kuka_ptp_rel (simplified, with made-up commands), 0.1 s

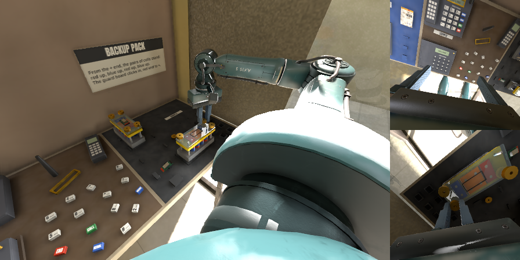R joints 42 96 -39 111 -85 92 45, 343 -467 100, 1 0 -100, 46 89 0, 21. L joints 126 25 -102 82 -58 98 -124, 467 105 283, 0 0 -100, 0 -100 0, 110. Torso joints 259. Base. Head -53 39. Camera 81 -68 436, 47 -62 -63, -80 -61 0

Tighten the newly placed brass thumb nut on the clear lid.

R: PTP_REL {A1 -0.32, A2 0.08, A3 0.27, A4 0.09, A5 -0.03, A6 -0.10, A7 12.11}
R: GRIP(11.7)
